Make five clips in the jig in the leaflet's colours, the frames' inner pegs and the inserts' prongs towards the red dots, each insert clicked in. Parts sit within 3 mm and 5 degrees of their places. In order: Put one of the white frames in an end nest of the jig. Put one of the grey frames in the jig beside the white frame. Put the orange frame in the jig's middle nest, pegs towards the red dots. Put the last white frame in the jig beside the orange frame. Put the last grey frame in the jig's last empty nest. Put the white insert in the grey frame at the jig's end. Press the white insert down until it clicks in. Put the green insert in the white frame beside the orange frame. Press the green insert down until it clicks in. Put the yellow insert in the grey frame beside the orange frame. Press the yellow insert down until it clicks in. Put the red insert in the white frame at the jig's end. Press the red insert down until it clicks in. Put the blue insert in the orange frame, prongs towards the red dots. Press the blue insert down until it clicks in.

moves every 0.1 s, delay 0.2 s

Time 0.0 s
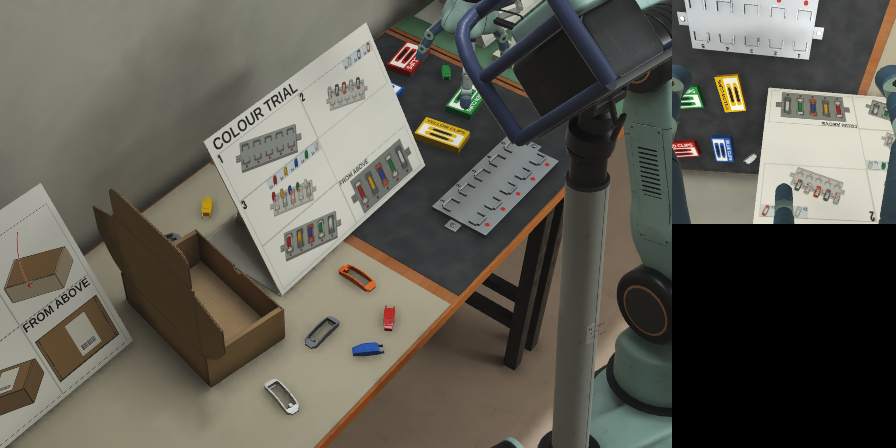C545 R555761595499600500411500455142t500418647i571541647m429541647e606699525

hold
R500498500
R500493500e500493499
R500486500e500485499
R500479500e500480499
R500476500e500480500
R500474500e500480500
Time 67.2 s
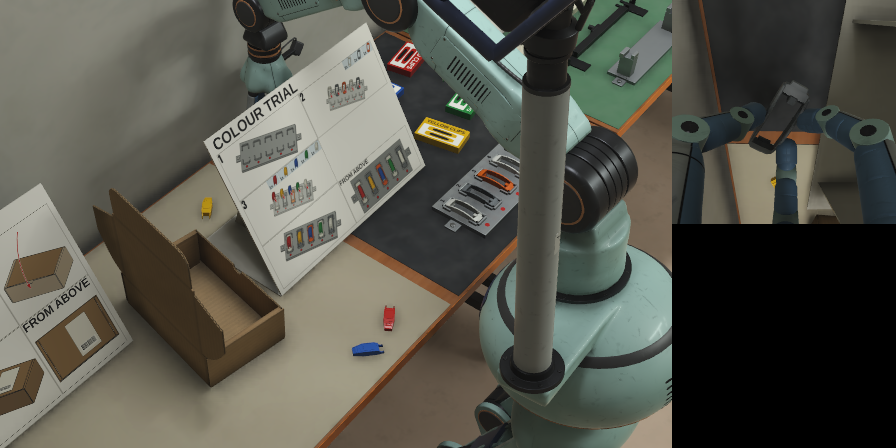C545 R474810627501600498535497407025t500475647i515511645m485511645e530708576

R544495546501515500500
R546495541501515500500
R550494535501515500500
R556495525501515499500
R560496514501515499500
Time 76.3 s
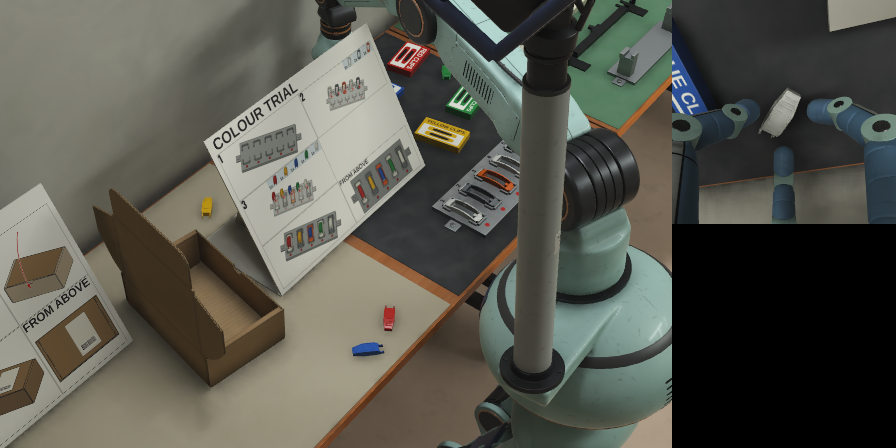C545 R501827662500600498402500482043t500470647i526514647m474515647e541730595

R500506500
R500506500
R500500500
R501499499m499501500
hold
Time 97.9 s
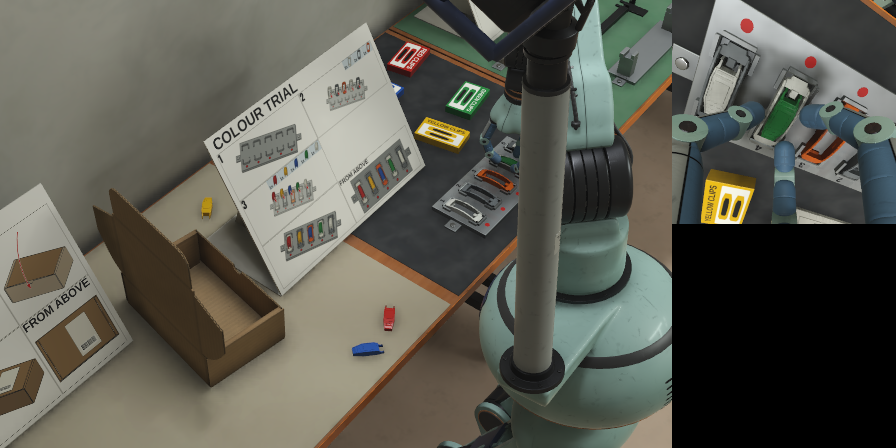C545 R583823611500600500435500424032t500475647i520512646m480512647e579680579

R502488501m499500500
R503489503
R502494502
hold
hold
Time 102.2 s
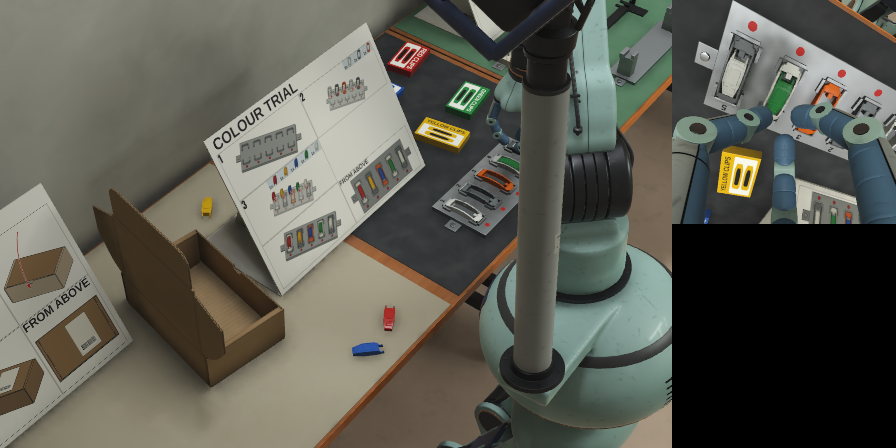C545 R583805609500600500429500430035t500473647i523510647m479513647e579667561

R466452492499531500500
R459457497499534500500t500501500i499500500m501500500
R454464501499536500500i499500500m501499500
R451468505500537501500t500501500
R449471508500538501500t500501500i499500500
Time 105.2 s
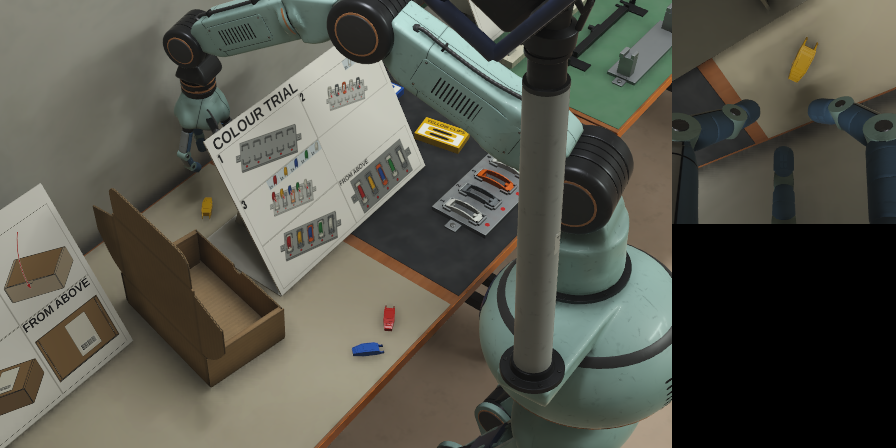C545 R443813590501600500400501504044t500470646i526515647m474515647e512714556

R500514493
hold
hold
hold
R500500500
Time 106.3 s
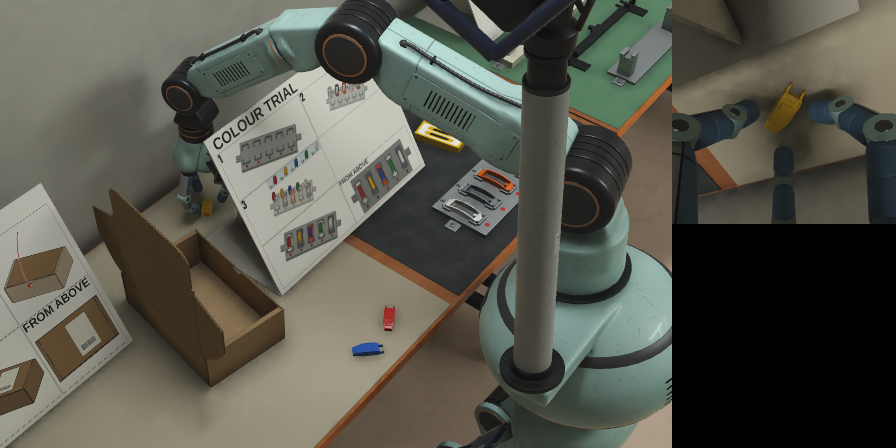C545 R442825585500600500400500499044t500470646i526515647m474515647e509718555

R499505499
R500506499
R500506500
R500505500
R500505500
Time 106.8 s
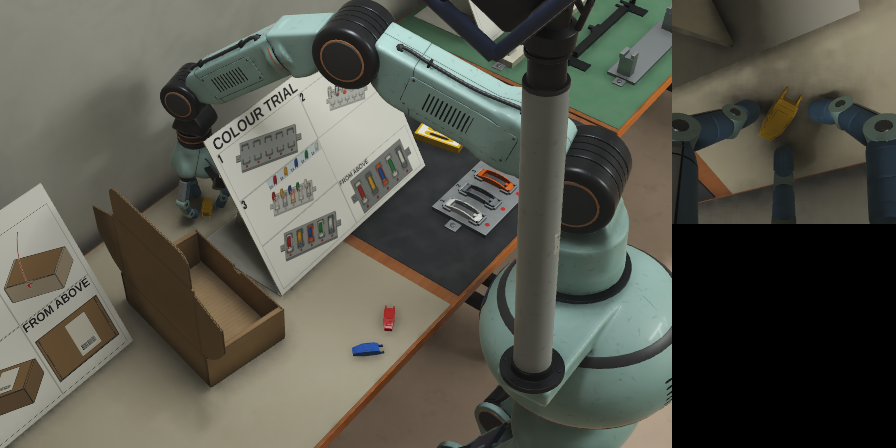C545 R441828584500600500400500499044t500470646i526515647m474515647e508720555

R500500500
Rm500501500
hold
hold
hold
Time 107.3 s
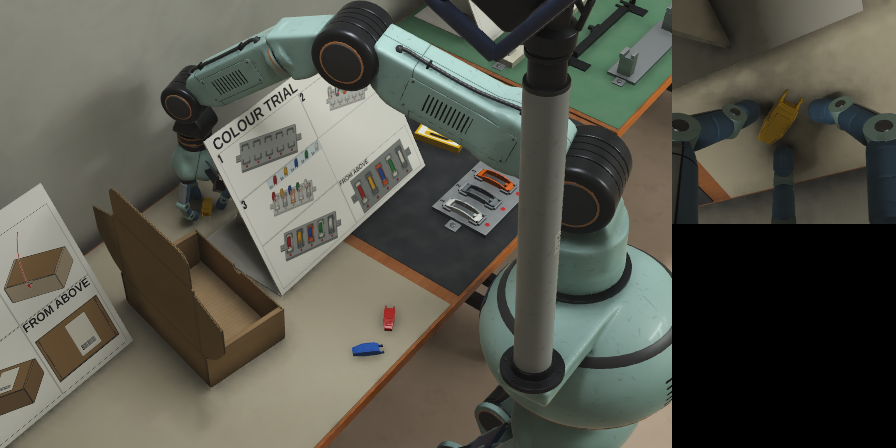C545 R441828584500600500400500499043t500470646i526515646m474515647e508720555

hold
Rt500504500i496498500m504497500
hold
Rt500504500i496498500m504497500
Rt500504500i496498500m505498500
Rt500504500i496498500m505498500
Rt500504500i496498500m505498500
Rt500504500i496498500m505497500
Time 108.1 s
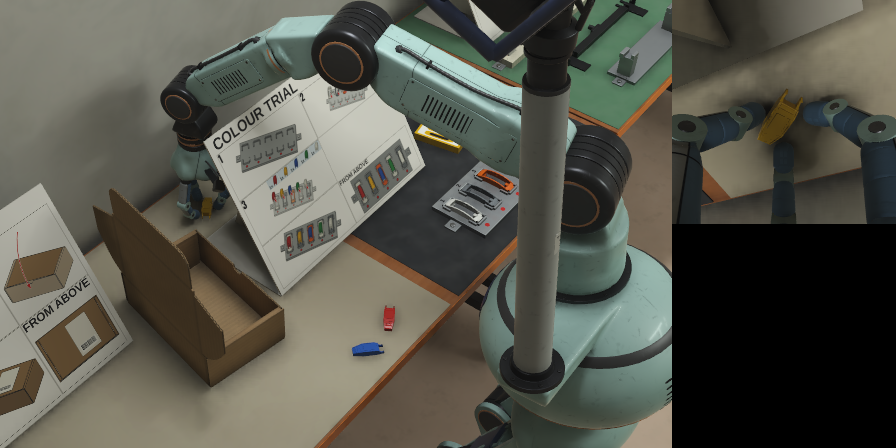C545 R441828584500600500400500499032t500476646i521512647m480512647e508720555

Rt500504500i496498500m504497500
Rt500499500i496497500m505497500
Rt500501499i498499499m503498498
Rt500505497i495497497m506496496
Rt500508497i495497497
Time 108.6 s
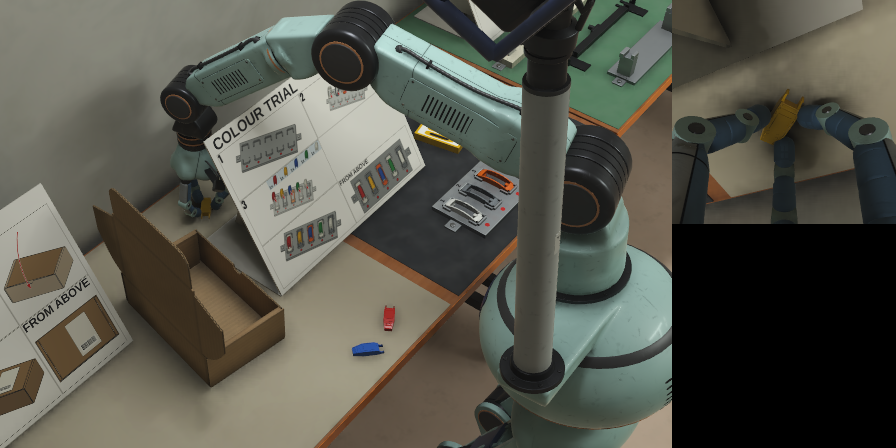C545 R441828584500600500400500499023t500478647i516510647m485509647e508720555

Ri496497498m504496498
Ri499497499
Rt500505498i500496499m502495498
Rm502494498
hold
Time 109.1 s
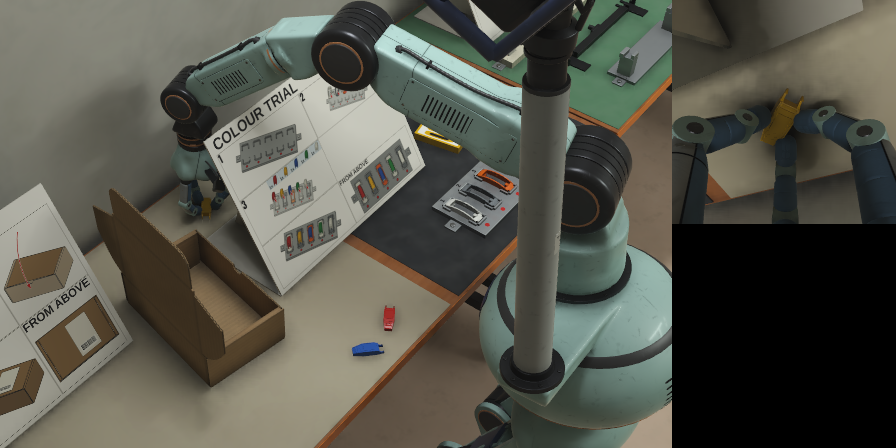C545 R441828584500600500400500499019t500480646i513510645m487509646e508720555

R500497500
R500488502
R501477506500502500500
R504465514500506500500
R506455521500510500500
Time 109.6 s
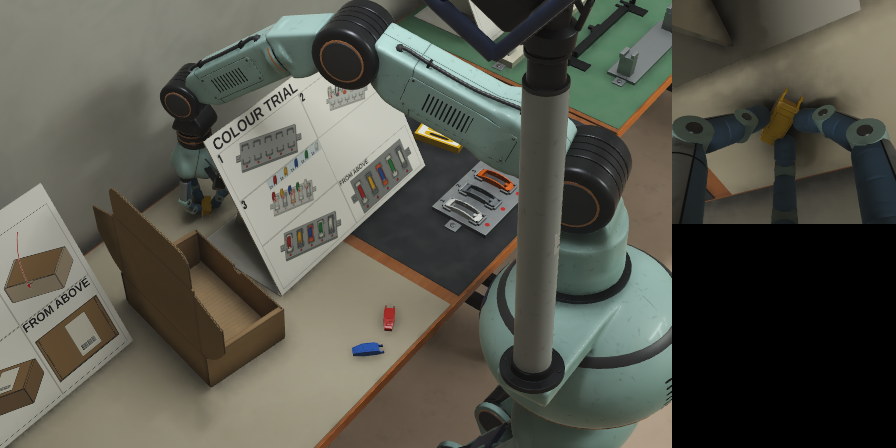C545 R441825585500600500400500500019t500479646i514509645m487508646e510717555

R508450525499516500500t500506498i501496500m501494499
R509448525499521499500
R511448525500525499500
R513449524501527500500
R516448524500528500500
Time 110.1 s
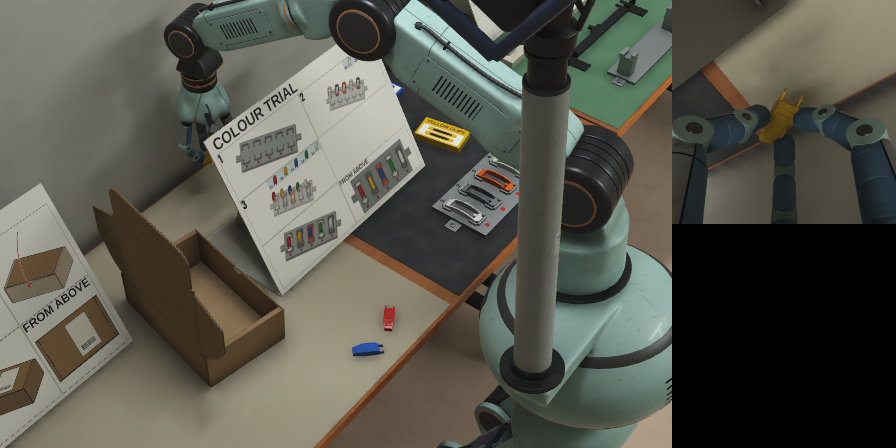C545 R445799597500600499404500528019t500479646i514508645m487508646e517706559

R519448523500529500500
R522450521500527500500
R527450518500524499500
R534454514500518499500
R540459510500512500500
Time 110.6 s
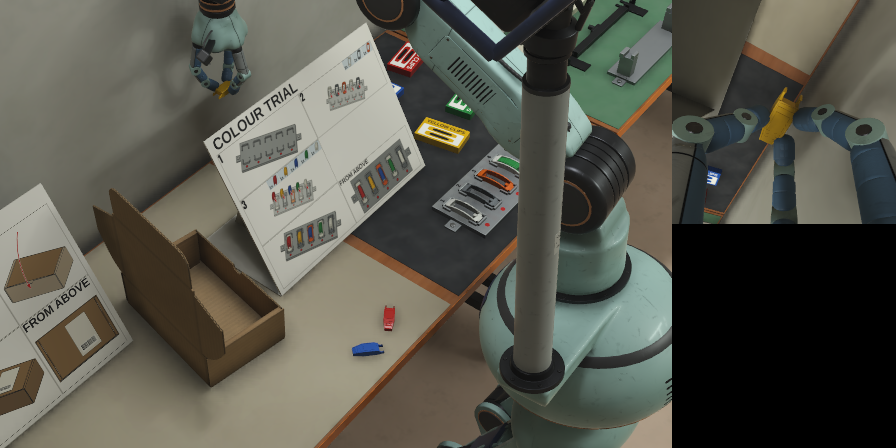C545 R455771609499600500430500572019t500479647i514508645m487508646e527694561

R548466504500504500500
R553474497500497499500
R556485491500488499500
R557494487499481499500
R557501484499475499500
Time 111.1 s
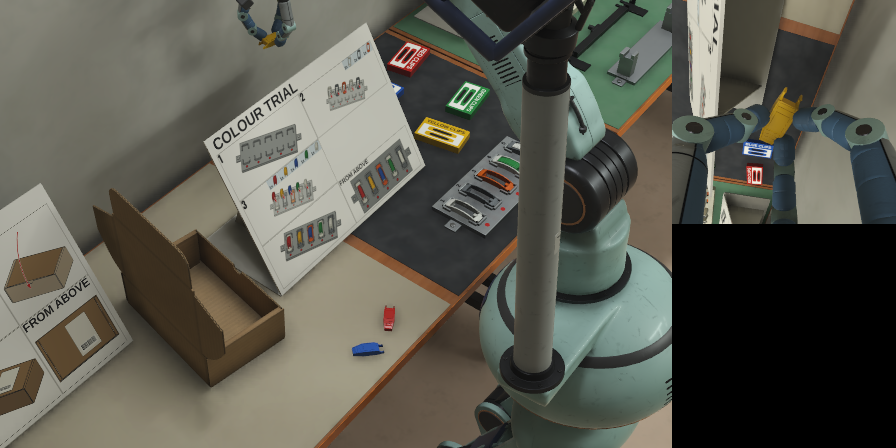C545 R480753611499600500438500579019t500479647i514508645m487508646e547674554

R555506483500470499500
R552511483500467499500t500508497
R550515483500465499500
R549519484499464499500
R546522486499463499500
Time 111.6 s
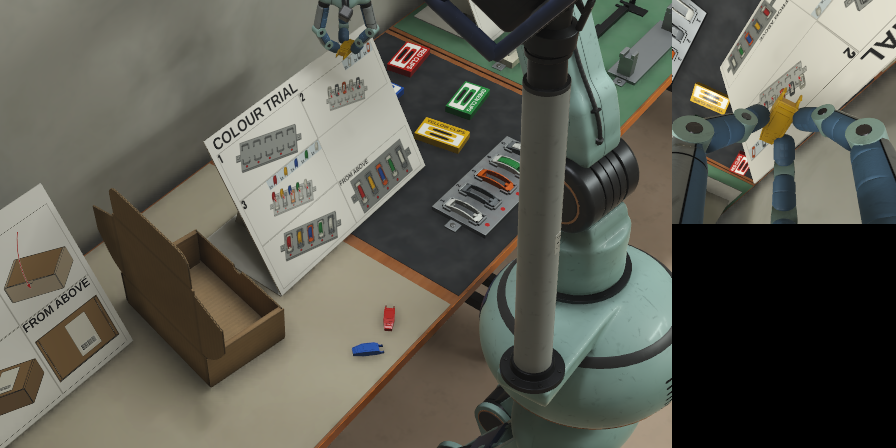C545 R510756603499600500407500537019t500479646i514508645m487508646e565662541

R544526489500463499500
R543531492500464499500
R541537498500467499500
R536543504500470499500
R528547510500477500500
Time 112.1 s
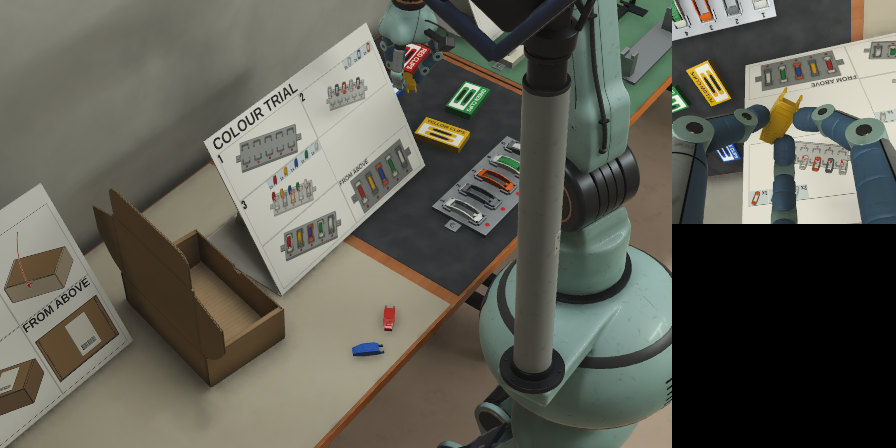C545 R535770597500600500404500471019t500479646i514508646m487508646e572659536

R519547513500484500500
R510537511500491499500
R504526506501496499500
R501512502501499500500
hold
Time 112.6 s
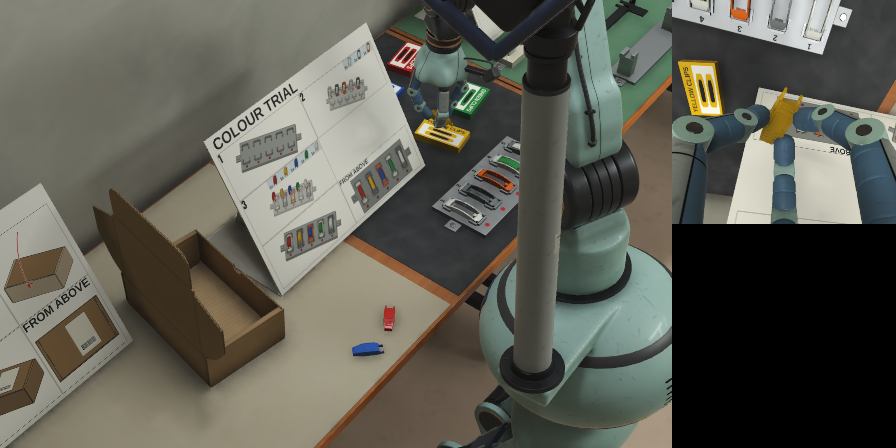C545 R546793602500600499419500442019t500479646i514508646m487508646e567665551

R500500500
hold
B499500500
B490501500
B475502500
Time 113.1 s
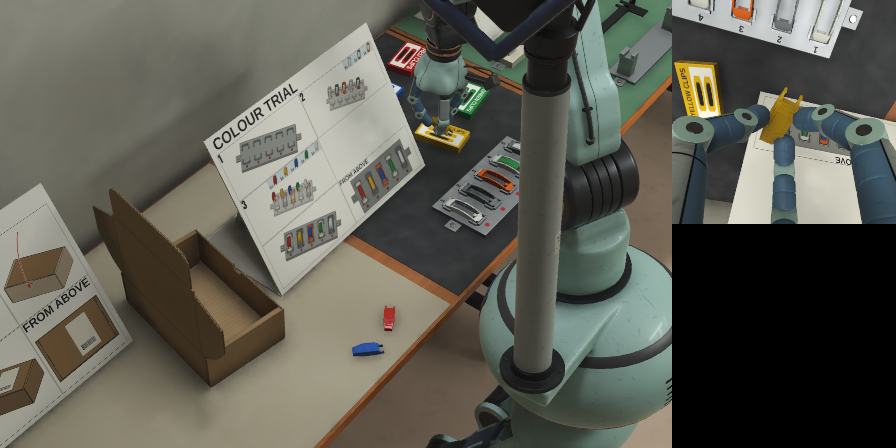C545 R546795602500600500419500442019t500479646i514508646m487508646e567665551

B461502500
B450503501
B445504501
B447504501
B455503500
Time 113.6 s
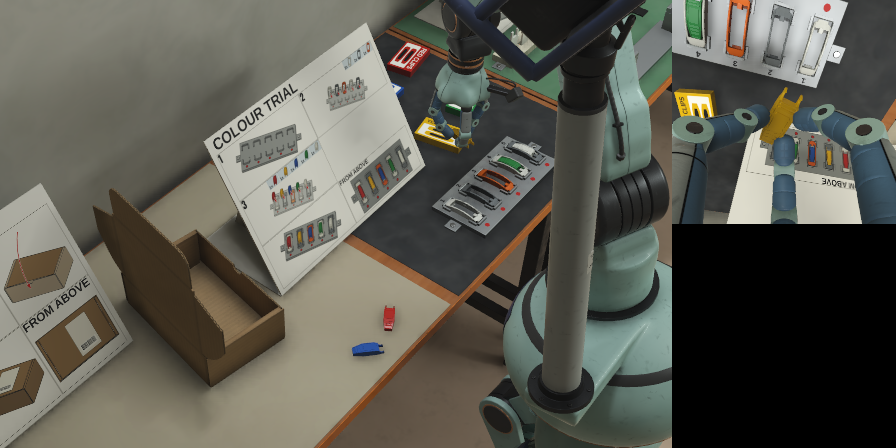C545 R560795590500600500419500442019t500479646i514508646m487508646e583665537

B468502500
B483501500
hold
hold
hold
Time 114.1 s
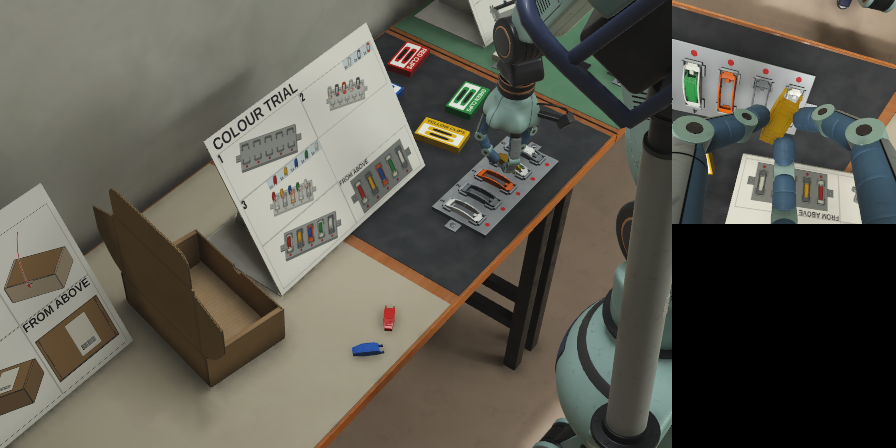C545 R574794577500600500419500442019t500479646i514508646m487508646e594665527

hold
hold
hold
hold
R497510506500497500500
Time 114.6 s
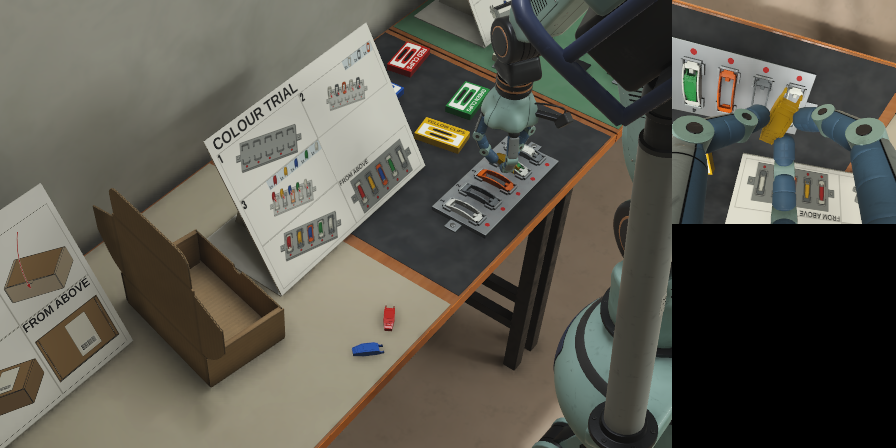C545 R573795578500600500419500442019t500479646i514508646m487508646e594665527

R493522513500494500500
R490534519500490500500
R488540522500487500500
R489537521500487500500
R491530517501489501500
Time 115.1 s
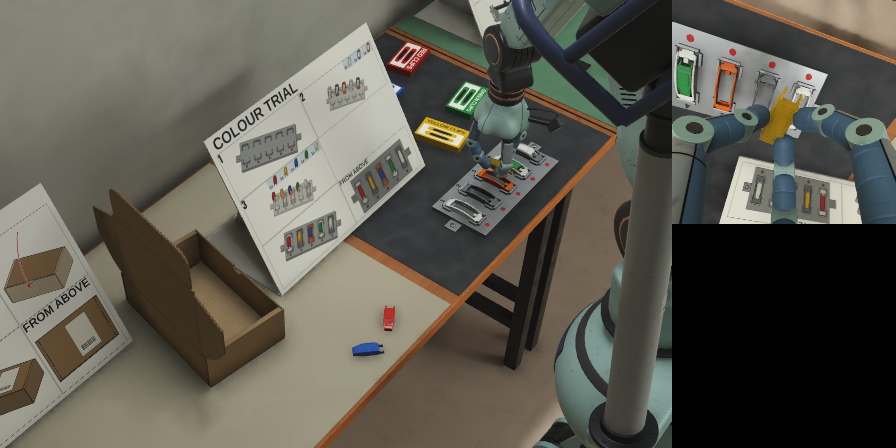C545 R570805584501600500426500433019t500479646i514508646m487508646e588674540

R495527510501492501500
R498526504501495500500
R500517501
R500505500
R500500499500500501500
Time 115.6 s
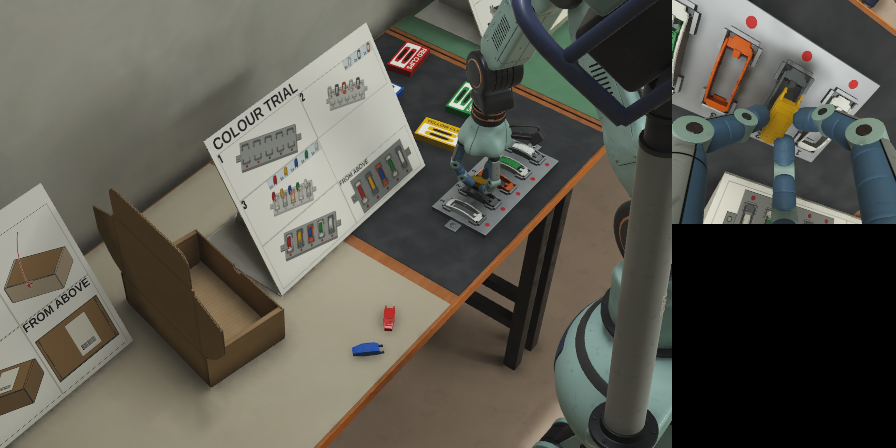C545 R566821590501600500437500422019t500479646i514508646m487508646e582684550

hold
hold
R500501501500503500500
R500503501500505500500
R500505500500504500500
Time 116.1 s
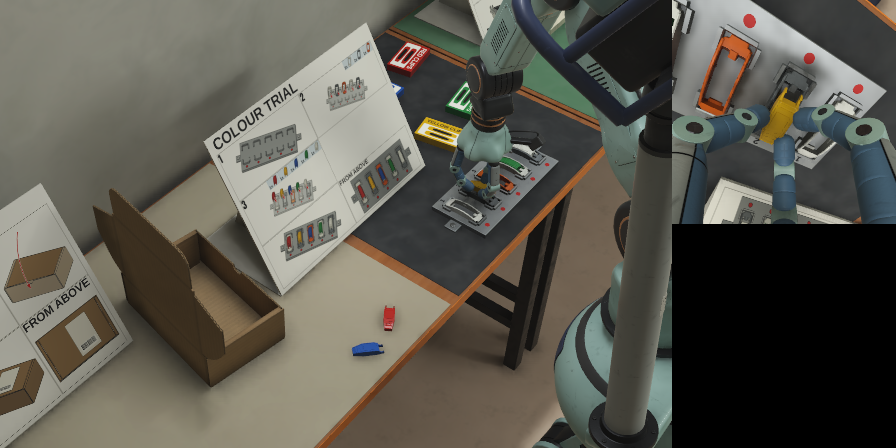C545 R566822590500600500437500422019t500479646i514508646m487508646e583684550

R500504500
R500502500
hold
hold
Rt500504499i501498500m500497499
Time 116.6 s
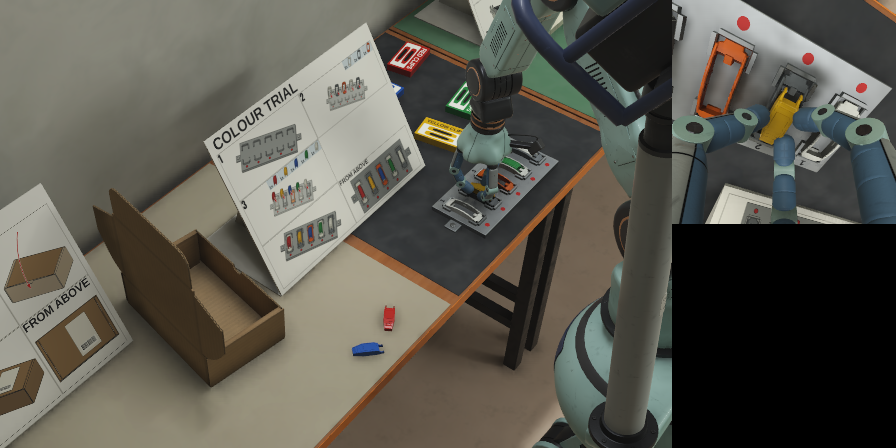C545 R566823590500600500434500425019t500479646i514508645m487508646e582685551

Rt500501500i500500501m501500500
Rt500498500i502501500m498501500
Rt500496499i504502500m496502500
Ri505502500
Rt500498500i504502500m496502500
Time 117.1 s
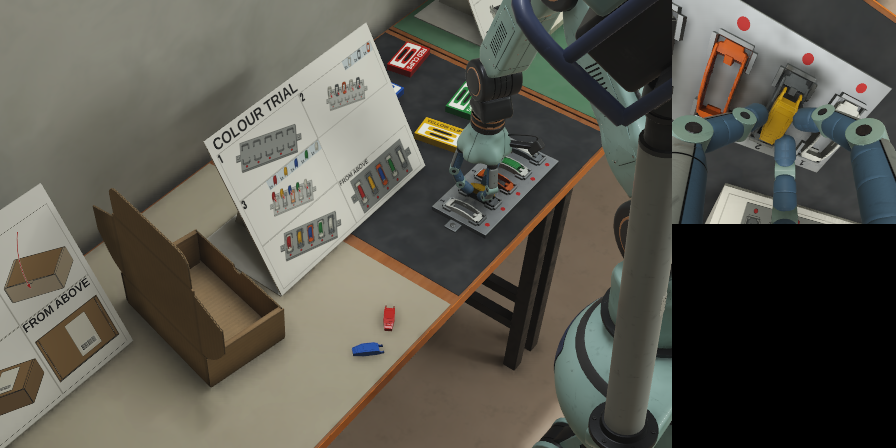C545 R566823590500600500434500425023t500476647i515509645m485509646e582685551

Rt500501500i503502500m495503500
Rt500501500i503502501
R500497500
R500491500m498501501
R501488501
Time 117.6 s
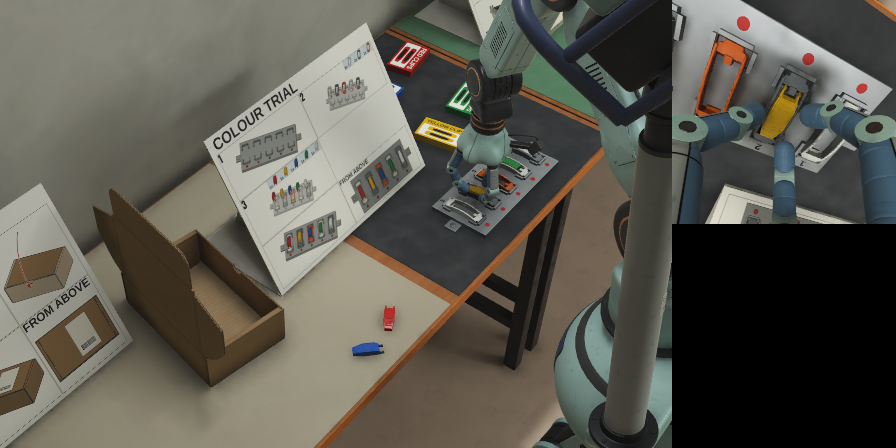C545 R566823590500600500434500425032t500475646i521512646m480512646e582685551

R504488501
R504492501
R502496501
hold
hold
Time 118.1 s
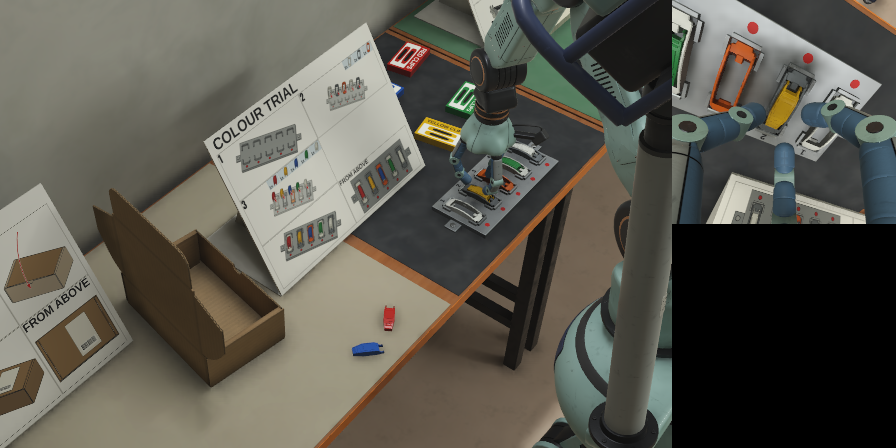C545 R568818591500600500434500425033t500475646i521512646m478513647e584682549

hold
R500501500t500504500i496498500m505497499
R500502500
R500503500t500504500i496498500m504497500
R500503500t500504500i496498500m504497500
R500503500t500504500i496498500
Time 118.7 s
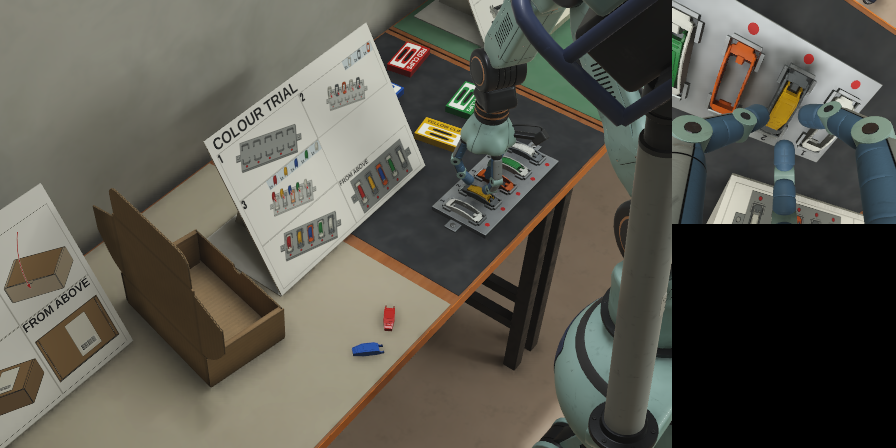C545 R568819591500600500434500425025t500479646i518510646m482510646e584682549

R500503500t500504500i496498500m504498500
R500503500t500504500i496498500m504498500
R500503500t500504500i496498500m504498500
R500503500t500504500i496497500m504497500
R500503500t500504500i496497500m504497500
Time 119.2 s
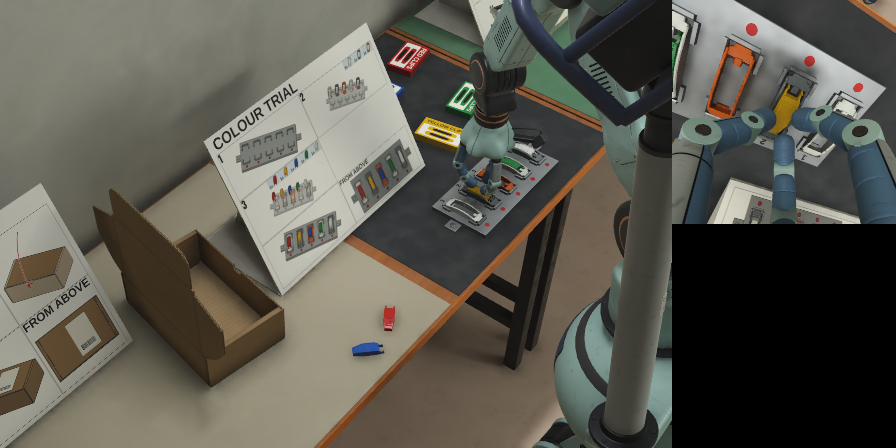C545 R568821591500600500434500425013t500485646i512507647m488507647e584683550

R500503500t500504500i496497500m504497500
R500504500t500504500i496498500m505498500
R500504500t500504500i495498500m505498500
R500505500t500504500i496498500m504498500
R500505500t500505500
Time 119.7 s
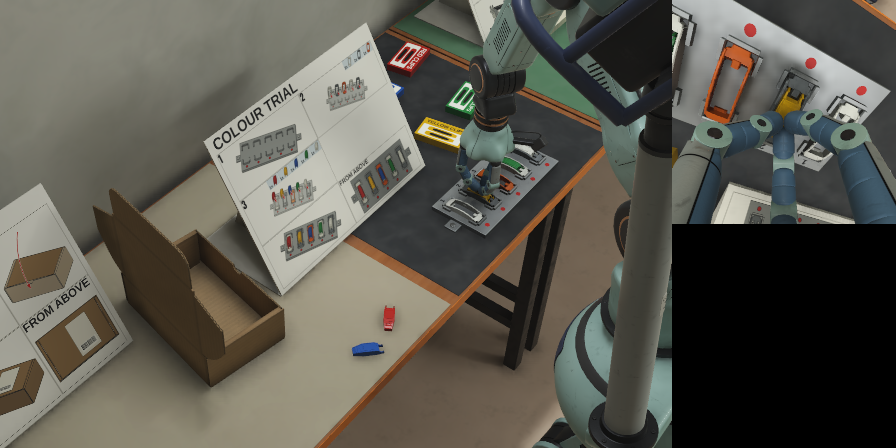C545 R568822591500600500434500425001t500491647i507504647m493504647e583684551

R500508500t500504498i494497497m506497497
R500510500t500511494i485492491m515491491
R500512500t500526482i467481471m533481471
R500514500t500537468i457476448m543476448
R500500501t500538465i457476444m543475444
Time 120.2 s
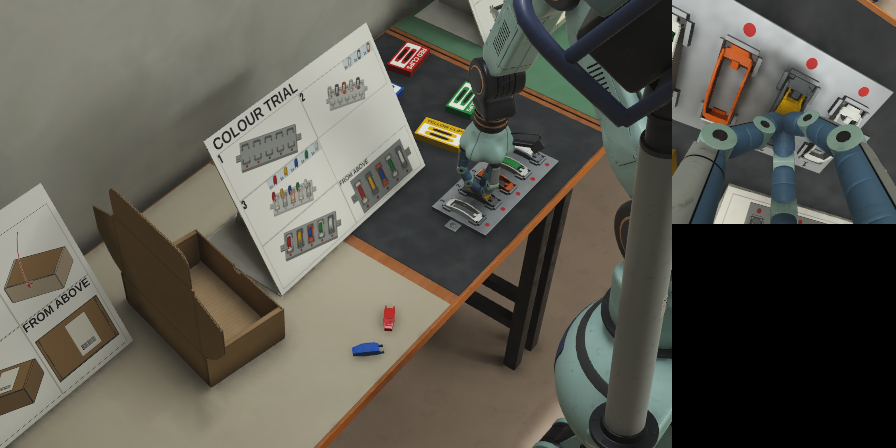C545 R567823591499600501434500425000t500493646i505502646m495503646e583685552

Rt500537466i457476445m543475445
Rt500537467
hold
hold
R500500500
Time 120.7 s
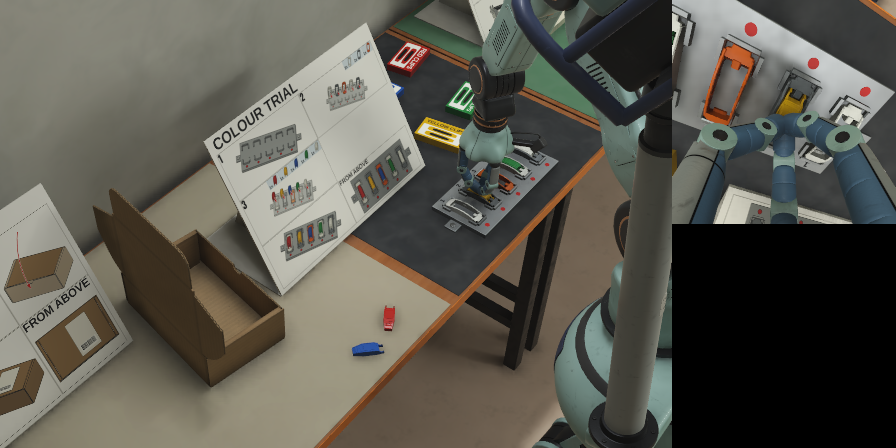C545 R567823591500600500434500425000t500495645i505503646m496503646e583685552

hold
R500495499t500533472i460477453m540477453
R500490499t500528478i465479463m535479463
R500492500t500523483i470482471m529482471
R501497500t500517488i477485480m523485480
Rt500511492i484490487m516489487
R500500500t500505496i492496494m507494494
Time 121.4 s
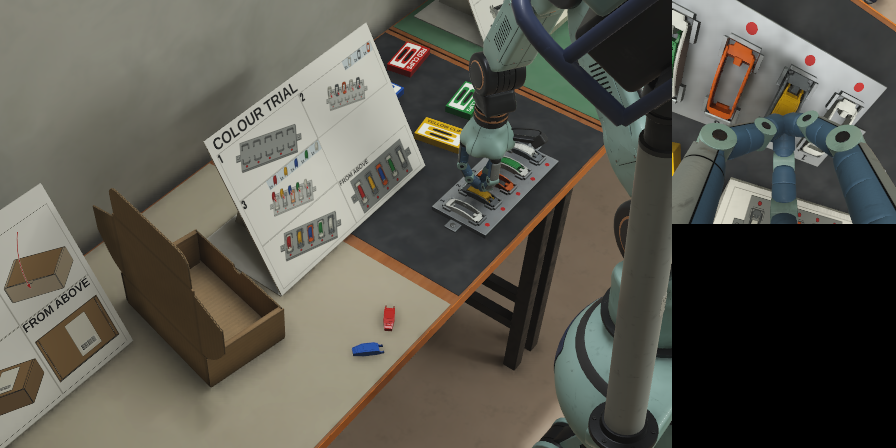C545 R567820591500600500434500425000t500493646i505502646m495502646e584683550

R499499500t500501499i497499498m502498498
R497489496500501499500t500496499i503502499m497501499
R493477490500504499500t500485501i514508501m486507501
R484475474500509500500t500478500i522513501m478512501
R474480459500513500500t500481501m480512501
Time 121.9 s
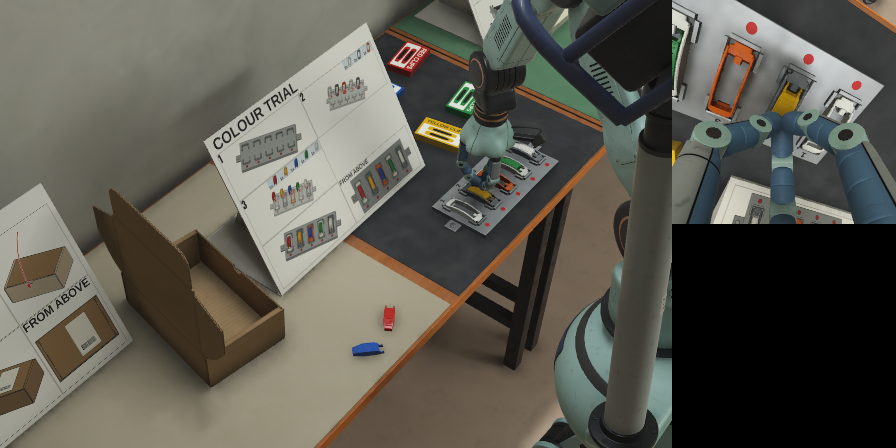C545 R567817590500600500432500426002t500489645i508503645m492502646e584679546

R468488450500517500500t500490500m488508500
R466494447499520500500t500498500i504503500m496503500
R465498446499522500500i500501500
R465500446499523500500m501500500
R465500446499523501500t500501500
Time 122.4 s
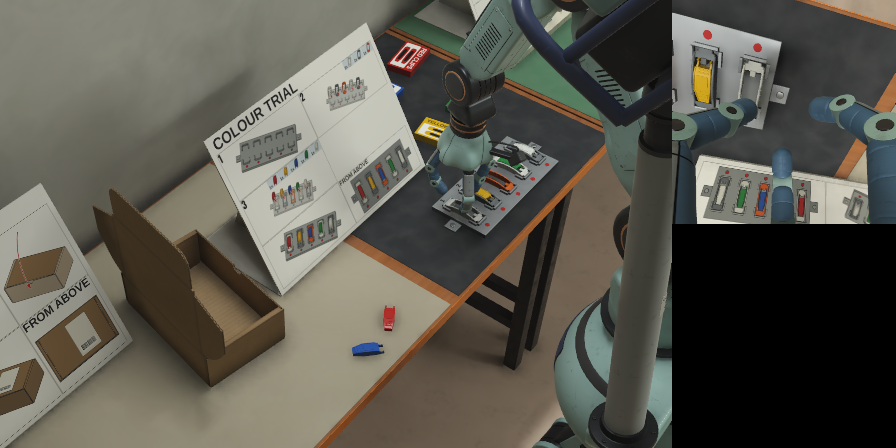C545 R552809566501600500414501450048t500468646i528515647m472515647e579672529

R465501446500523501500i499500500
R464503445500522500500m501500500
R465507446499520500500i499500500
R469517452499518501500t500501501i499500500m502500500
R473526459499515501500
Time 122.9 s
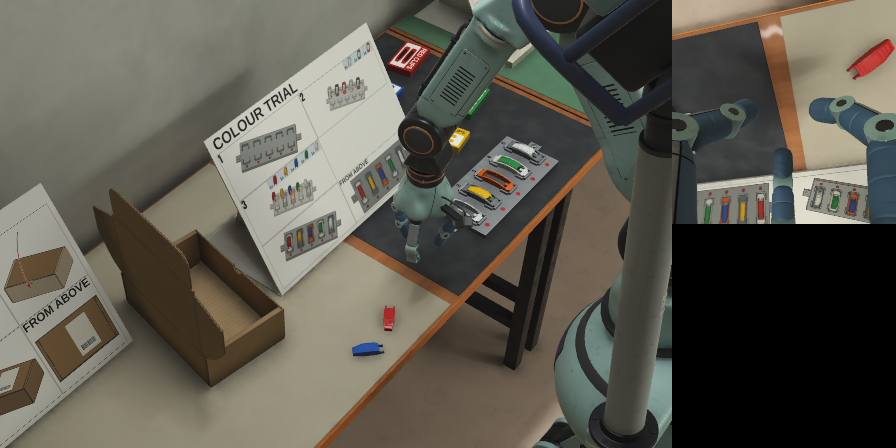C545 R533810536501600501401501489046t500469646i527515647m473515647e569672517

R482530473499509501500t500501500
R492528487499504501500
R498517497
R499506500
R500501500
